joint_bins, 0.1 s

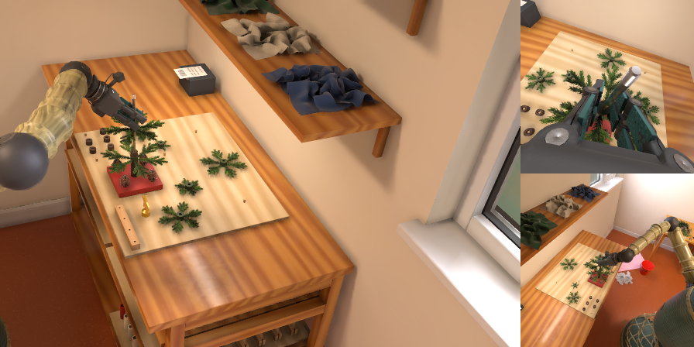R joints 121 25 76 115 -110 -67 -98, 733 100 1065, 68 19 -71, 27 -96 0, 22. Torso joints 515. Camera 699 -1456 2084, 21 77 -61, 98 -18 12

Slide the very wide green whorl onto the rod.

124 127 124 130 120 129 134 0 129
